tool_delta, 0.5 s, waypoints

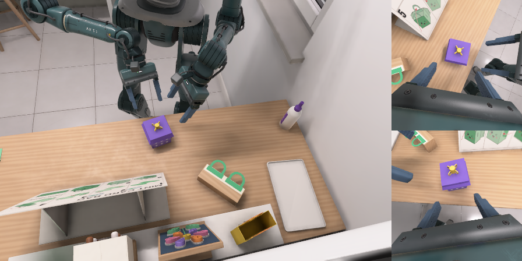R -108 723 515, 27 77 -57, -90 -2 -44, 79. L -3 660 455, -41 89 -19, -42 0 91, 92. Base. Camera 812, 7 87 49, 100 -8 0

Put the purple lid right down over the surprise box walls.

done
